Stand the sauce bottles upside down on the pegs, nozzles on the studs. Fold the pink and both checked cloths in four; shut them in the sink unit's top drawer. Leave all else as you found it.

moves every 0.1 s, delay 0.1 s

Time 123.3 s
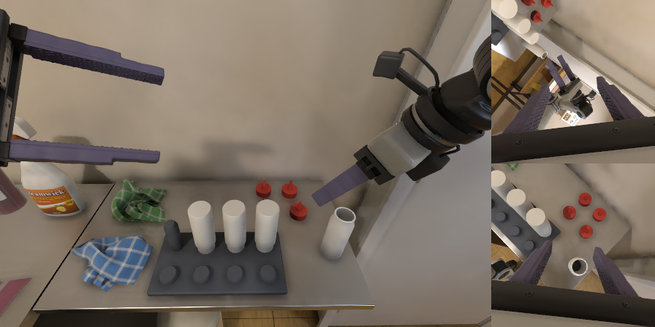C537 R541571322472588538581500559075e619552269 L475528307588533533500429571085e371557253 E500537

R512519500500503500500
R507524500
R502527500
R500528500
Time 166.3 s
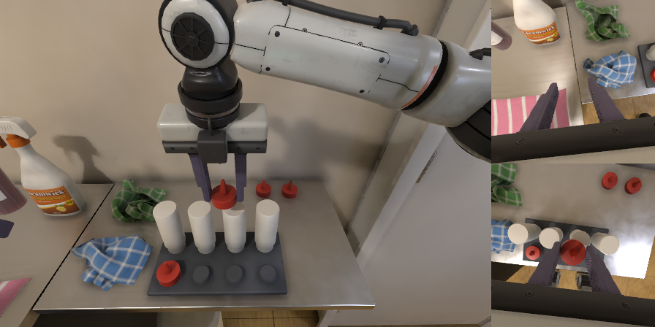C537 R487571314500598518600500500045e560521296 L398574302500591542600500499055e363529209 E500537

R476504467e480491497
R480509474e484488496
R486515481e488496498
R491522489
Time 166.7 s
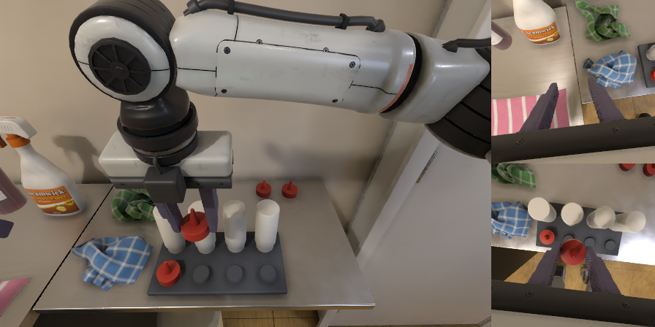C537 R478576302500598518600500500045e553518295 L398574302500591542600500499055e363529209 E500537

R495528497
R498532502
R499533504
R500532505
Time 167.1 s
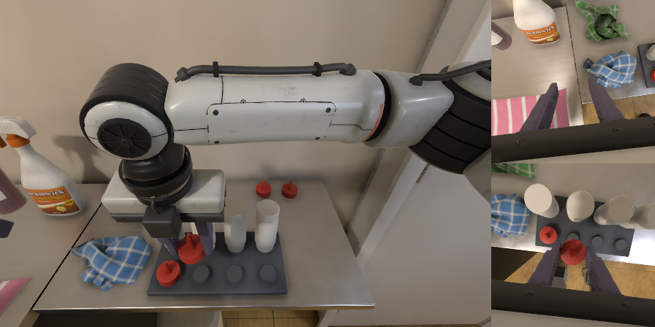C537 R477591302500599517600500500045e552525296 L398574302500591542600500499055e363529209 E500537

R501530505
R500527504
R500524503
R500519503
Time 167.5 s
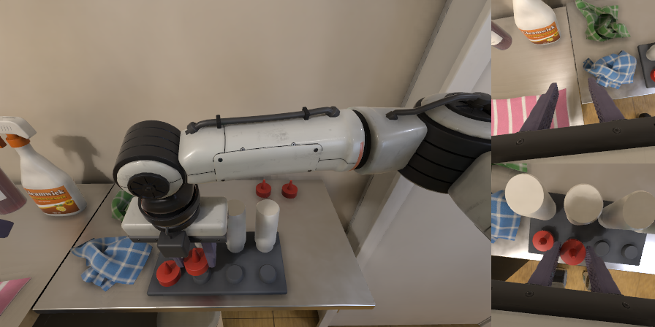C537 R477601304500599517600500500045e552532297 L398574302500591542600500499055e363529209 E500537

R500514502
R500509501
R500506501
hold
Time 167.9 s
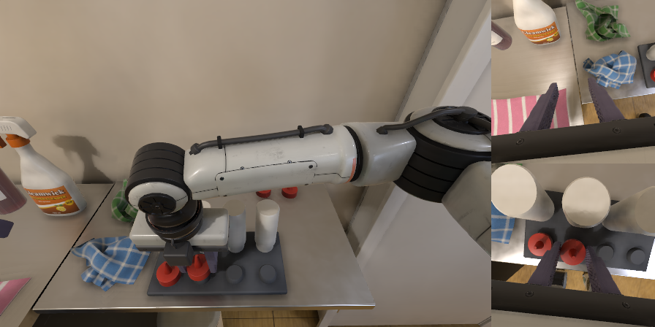C537 R477606305500598517600500500045e552534297 L398574302500591542600500499055e363529209 E500537

hold
hold
R500501500
R500502500
R500504500
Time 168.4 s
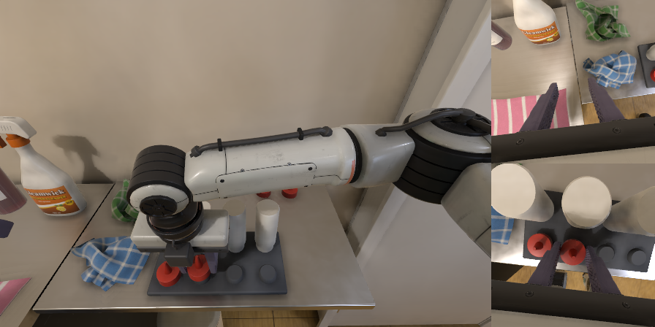C537 R477606305500598517600500500045e552534297 L398574302500591542600500499055e363529209 E500537

R500505500
R500506500
R500505500
R500505500
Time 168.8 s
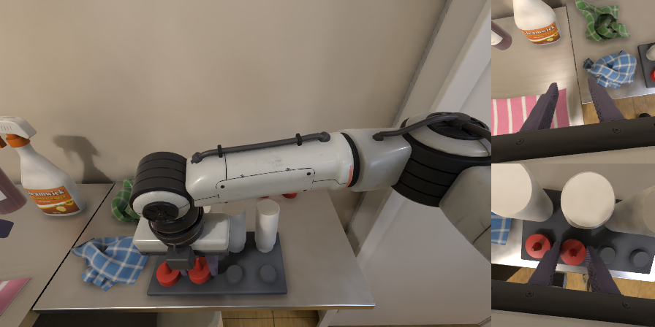C537 R477609305500598517600500500045e552536297 L398574302500591542600500499055e363529209 E500537

R500506500
R500505500
R501504500
R501503500
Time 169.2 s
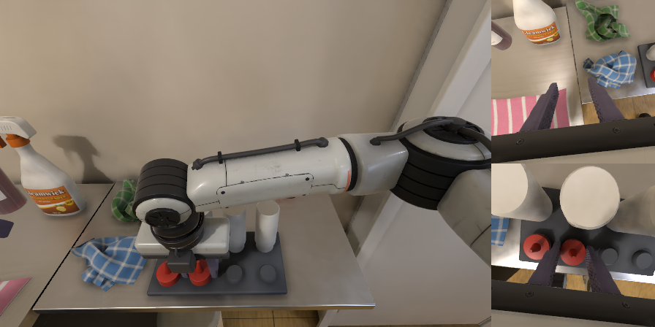C537 R477611305500598517600500500045e552537297 L398574302500591542600500499055e363529209 E500537

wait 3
R500500500500500500510
R500500500500500500507
hold
hold
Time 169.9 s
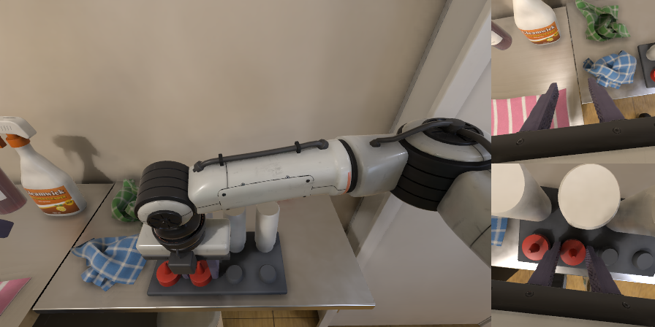C537 R477611305500598517600500500052e552537297 L398574302500591542600500499055e363529209 E500537

hold
hold
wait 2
R500496500
R500491499
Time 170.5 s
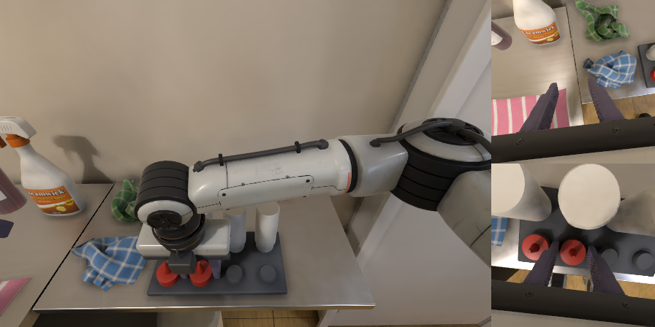C537 R477610305500598517600500500052e552537297 L398574302500591542600500499055e363529209 E500537

R500483499
R500475499
R500467499
R500461498
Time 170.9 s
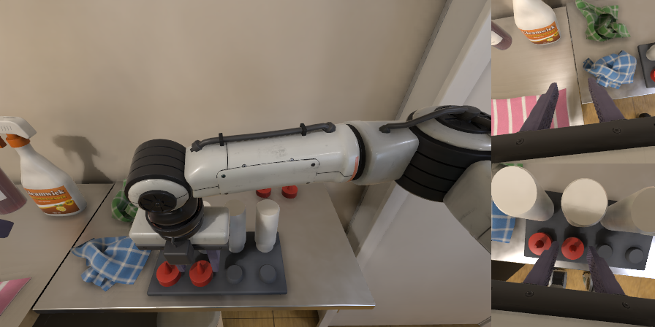C537 R477600304500598517600500500052e552532297 L398574302500591542600500499055e363529209 E500537

R500457498
R500457499
R502461502
R504466507501500499500
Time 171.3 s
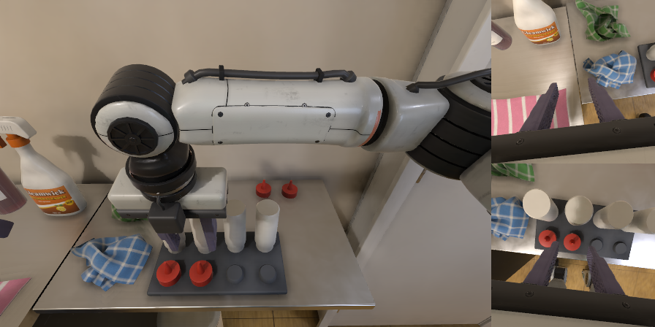C537 R478582304500598517600500500052e552523296 L398574302500591542600500499055e363529209 E500537

R509474515502500500500
R513482522503500500503
R517490530504500500500
R520496535504500500504
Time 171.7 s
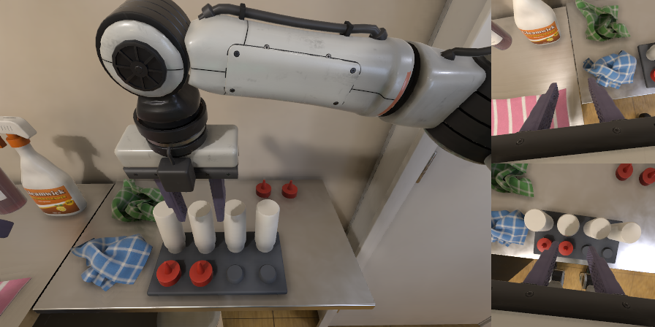C537 R484573315500597522600500500052e557519295 L398574302500591542600500499055e363529209 E500537

R522500538504501500500e519499500
R522501540505501500500
R521500539506500500500
R522500539505500500503
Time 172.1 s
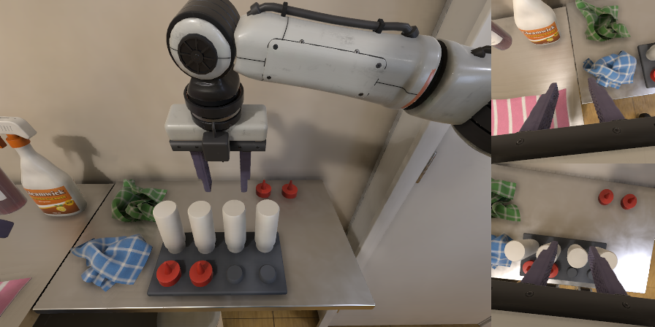C537 R494573332500596529600500499059e565520295 L398574302500591542600500499055e363529209 E500537

R522500539505500500500
R522500539505500500500
R522500539505500500500
R522501539505500500500
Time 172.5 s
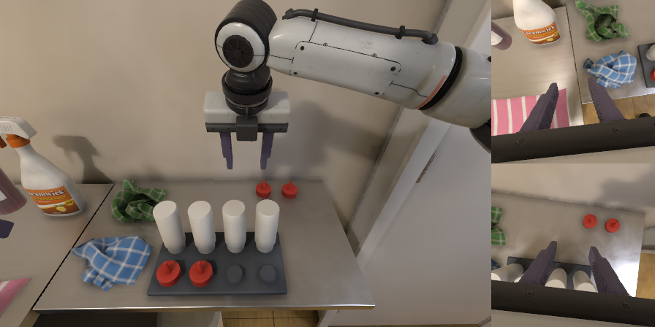C537 R503573348500594535600500499059e571522295 L398574302500591542600500499055e363529209 E500537

R520502537505500500500e508501499
R518505533505500500503
R515510527504500500500
R511517521503500500500
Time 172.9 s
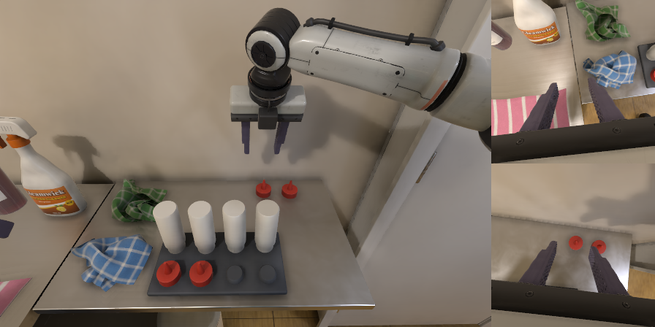C537 R511576362500592540600500500059e573524295 L398574302500591542600500499055e363529209 E500537

R507524514
R503530508
R501533504501500500500
R500534503
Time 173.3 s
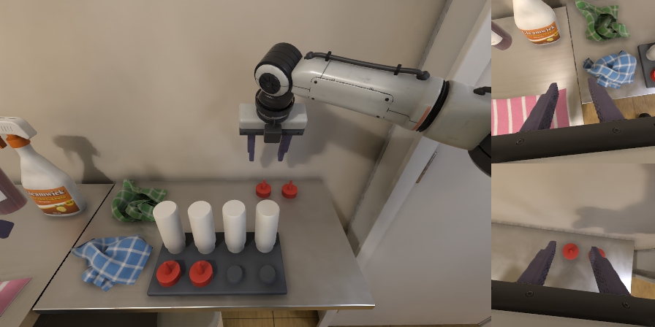C537 R513588367500591542600500500062e574531296 L398574302500591542600500499055e363529209 E500537

R500533502
R500532502
R500530502e498512501
R499527501
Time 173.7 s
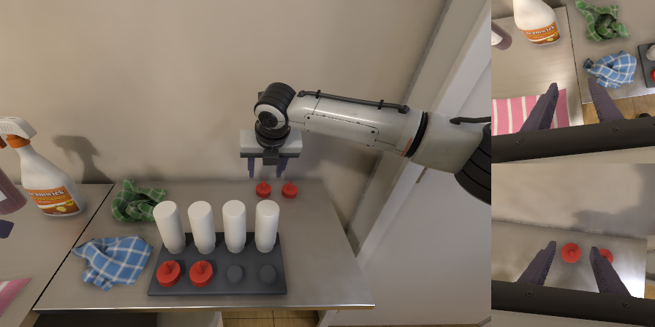C537 R513603368500591542600500499062e574538296 L398574302500591542600500499055e363529209 E500537

R499523501
R500521500
R501516500
R500512500
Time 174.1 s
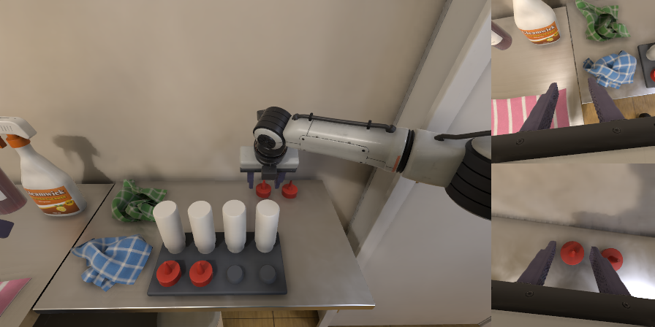C537 R513612368500591542600500500062e574542296 L398574302500591542600500499055e363529209 E500537

R500508500
R500505500
R500503500
hold
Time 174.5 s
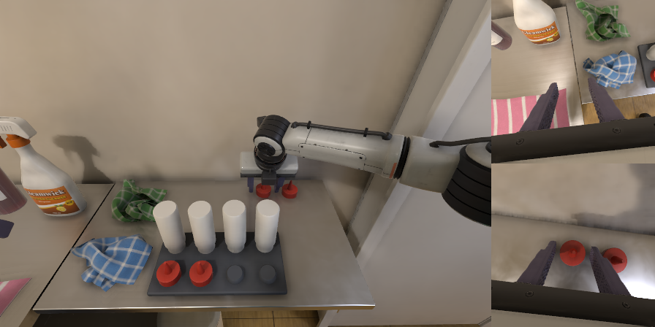C537 R513614368500591542600500500062e573544296 L398574302500591542600500499055e363529209 E500537

hold
hold
R500500500500500500496
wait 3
R500499500500500500496
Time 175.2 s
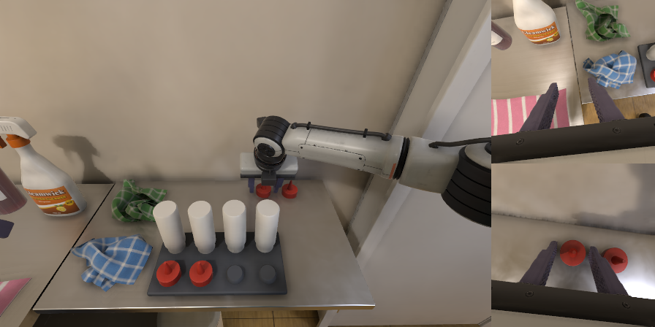C537 R513614368500591542600500500058e573544296 L398574302500591542600500499055e363529209 E500537

hold
R500500500500500500496
hold
R500500500500500500496
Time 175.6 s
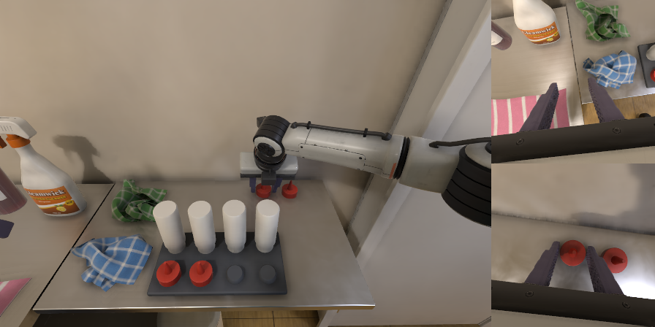C537 R513614368500591542600500500050e573544296 L398574302500591542600500499055e363529209 E500537

R500500500
R500500500500500500496
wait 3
R500500500500500500496
hold
hold
R500496500
R500491500
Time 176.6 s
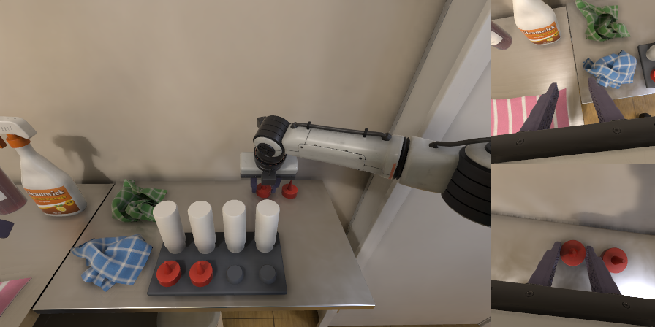C537 R513614368500591542600500500044e573544296 L398574302500591542600500499055e363529209 E500537

R500484500
R500477500
R500468500
R500462500
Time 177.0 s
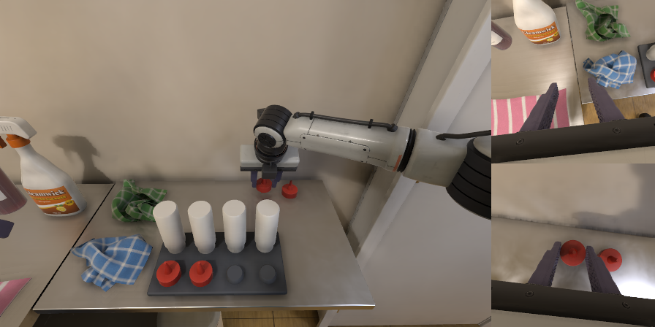C537 R513604368500591542600500500044e574539296 L398574302500591542600500499055e363529209 E500537

R500459500e498477500
R500458500e498477499
R500458499e498477498
R499460498e496479498
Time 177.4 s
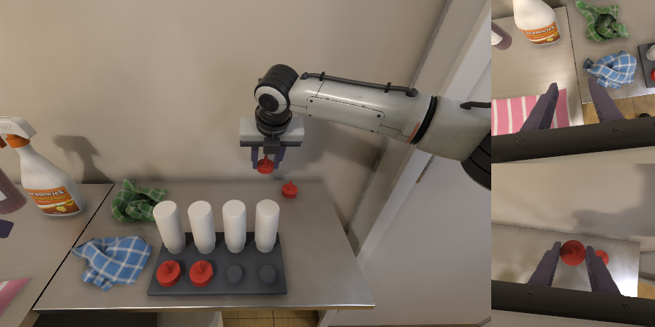C537 R513585368500591542600500500044e574529296 L398574302500591542600500499055e363529209 E500537

R498465493
R496472487
R494480479
R492488472
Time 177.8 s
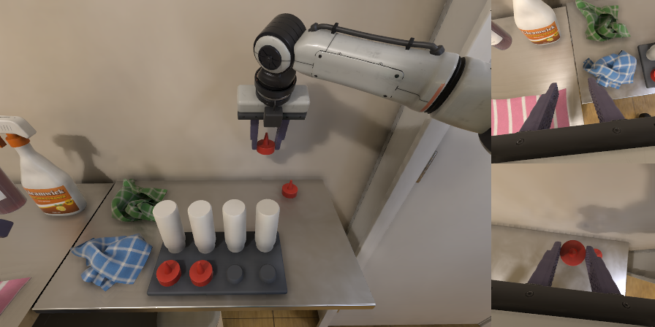C537 R511573364500591542600500500044e574522295 L398573302500591542600500499055e363529209 E500537

R491494466
R490499461
R489500459
R489501459e501492498
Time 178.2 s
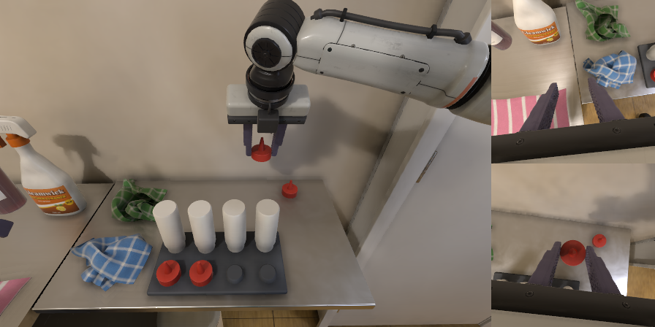C537 R506570345500590543600500500044e577521294 L398573302500591542600500499055e363529209 E500537

R488501459e498493499
R488501459e495495500
R488501459
R489501459
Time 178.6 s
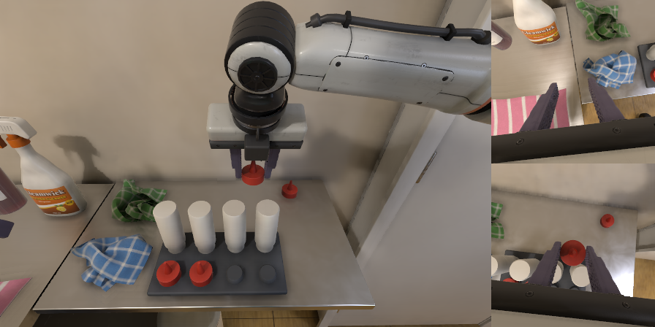C537 R502571330500590543600500499044e576518293 L398574302500591542600500499055e363529209 E500537

R489501459
R489501460
R489503463
R490507468
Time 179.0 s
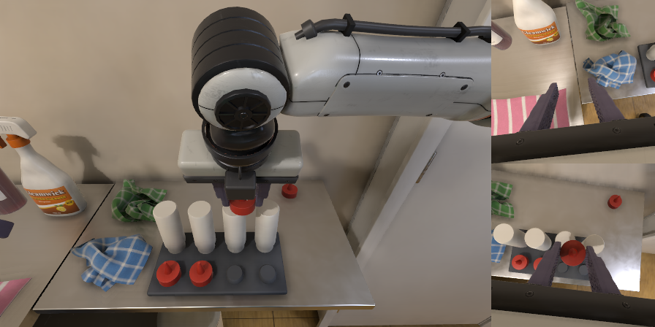C537 R497571312500590543600500499044e570516294 L398574302500591542600500499055e363529209 E500537

R493513475
R495519483
R497525492
R499529499e497512503
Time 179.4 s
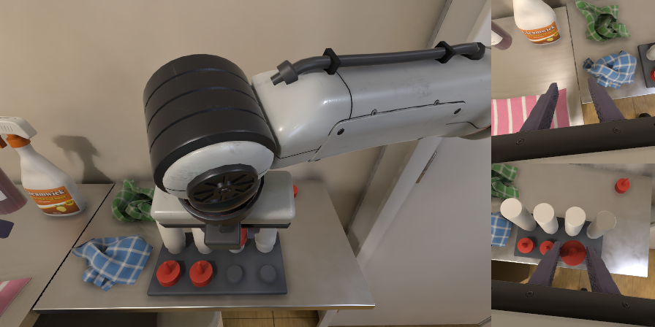C537 R494578302500591542600500499044e566519295 L398574302500591542600500499055e363529209 E500537

R500531503e499513503
R500532504e499515503
R500531504
R500528504500500500500
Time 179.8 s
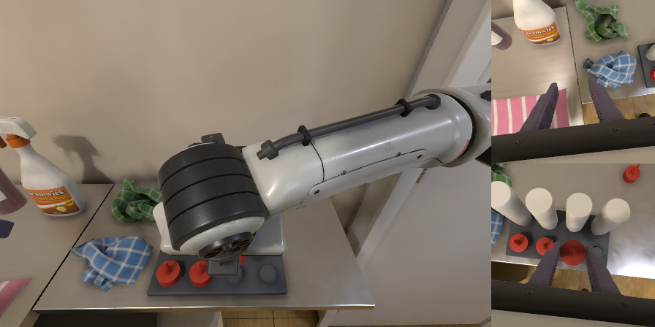C537 R494593303500591542600500499044e565525296 L398574302500591542600500499055e363529209 E500537

R500524504
R500521503
R500517503
R500513502
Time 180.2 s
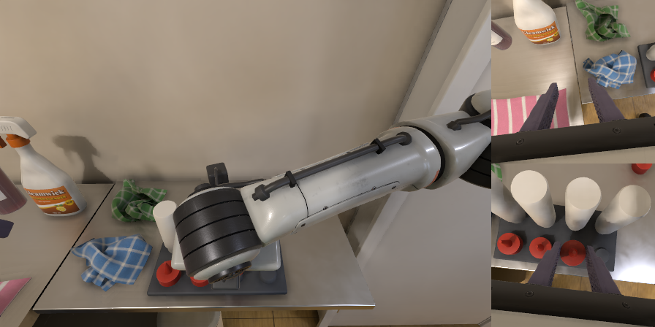C537 R494602305501591542600500499044e565531297 L398574302500591542600500499055e363529209 E500537

R500509501
R500505501
hold
R500501500
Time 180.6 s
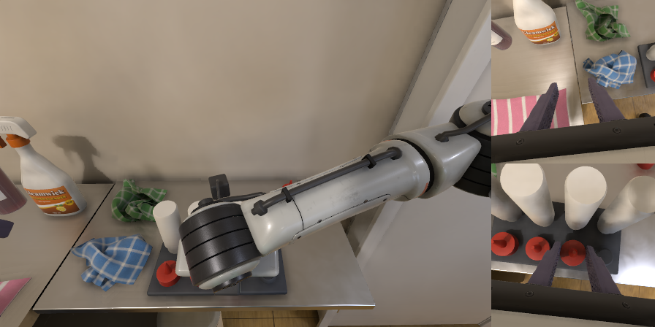C537 R494606305500591542600500499044e565532297 L398574302500591542600500499055e363529209 E500537

hold
R500500500
hold
R500501500
R500503500
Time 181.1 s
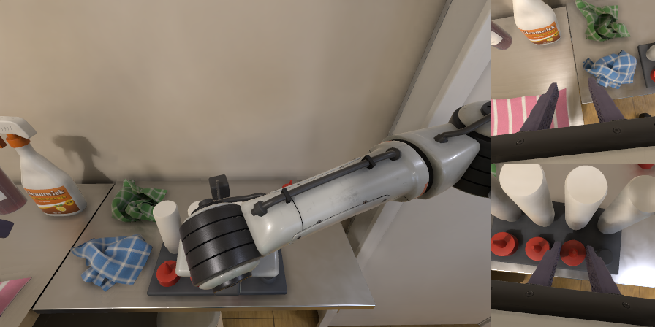C537 R494606305500591542600500499044e565532297 L398574302500591542600500499055e363529209 E500537

R500505500
R500505500
R500505500
R500506500
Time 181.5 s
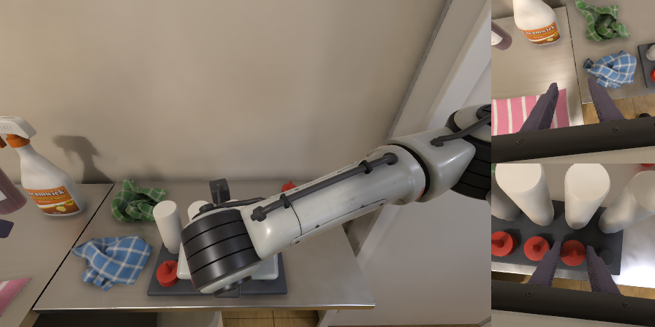C537 R494608305501591542600500499044e565533297 L398574302500591542600500499055e363529209 E500537

R500506500
R500505500
R500504500
R500504500
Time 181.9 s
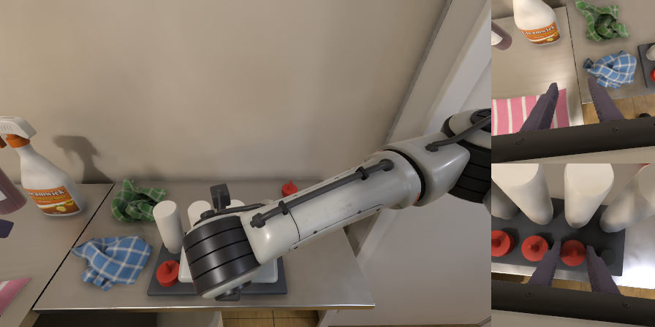C537 R494610306500591542600500499044e564535298 L398574302500591542600500499055e363529209 E500537

hold
hold
R500500500500500500510
R500500500500500500508
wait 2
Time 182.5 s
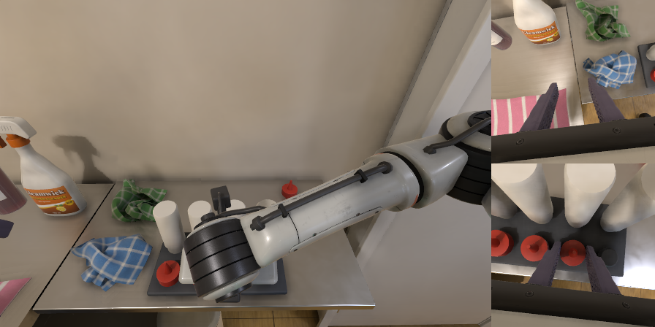C537 R494611306500591542600500499044e564535298 L398574302500591542600500499055e363529209 E500537

hold
hold
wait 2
R500496500
R500490499
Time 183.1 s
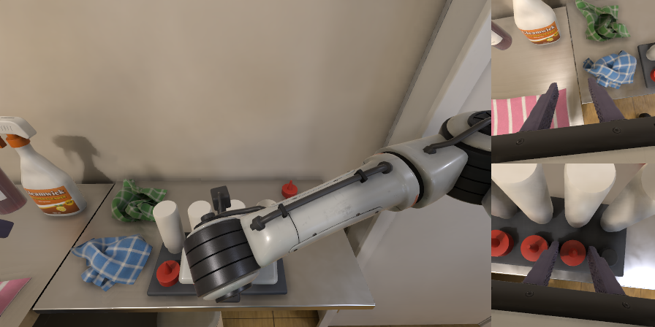C537 R494610306500591542600500499052e564535298 L398574302500591542600500499055e363529209 E500537

R500482499
R500475499
R501467499
R500461498
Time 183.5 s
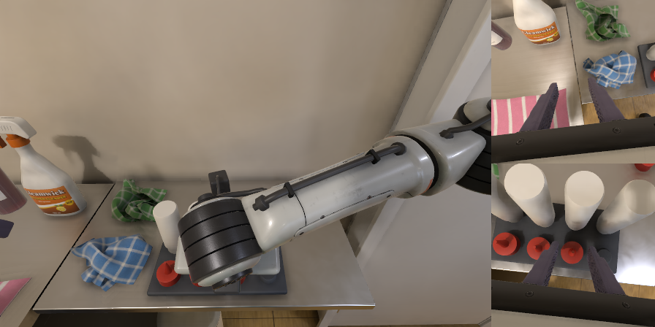C537 R494600305500591542600500499052e565529297 L398574302500591542600500499055e363529209 E500537

R500457498
R501457499
R503461503
R505466508
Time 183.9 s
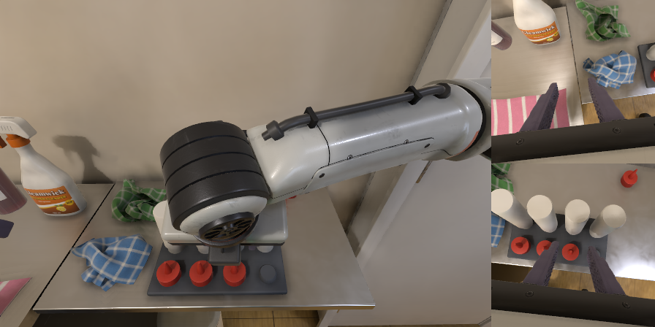C537 R495579305500591542600500499052e567520295 L398574302500591542600500499055e363529209 E500537

R509474514
R514483521500500500503
R518491529
R521497535e525501495
